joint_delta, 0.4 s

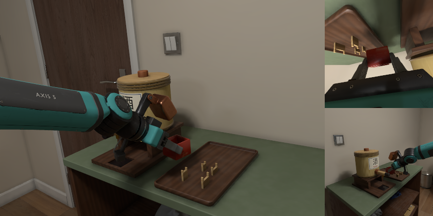R joints 16 -15 126 -38 25 47, 608 -214 87, 63 -44 -64, 57 82 -1, 59. Camera -93 -423 412, 92 29 -27, 28 -96 -9

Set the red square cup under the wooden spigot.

R393428560479535541490
